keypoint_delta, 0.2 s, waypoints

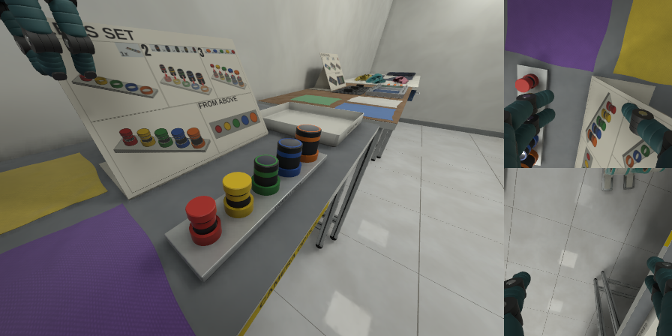R 382 -46 98, 0 100 1, -94 0 34, 126, tips 0 -75 146, 12 74 147, -12 74 147. L -210 -1 213, 1 100 0, -84 1 55, 76, tips 0 47 146, 12 -46 146, -12 -45 147. Base. Head 20 32. Camera 209, 0 53 85, 100 0 0

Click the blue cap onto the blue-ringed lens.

R500500500500500500500500500 L457496502489499493507501507t500500500i500500500m500500500 E499500
